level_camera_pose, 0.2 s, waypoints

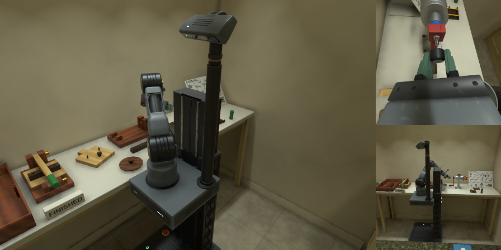R -118 562 1399, 70 47 54, 69 -27 -67, 27. Base. Camera 745, 1 44 90, 100 -2 0
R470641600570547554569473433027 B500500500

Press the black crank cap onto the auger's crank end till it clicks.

R471641600570547554569473433000
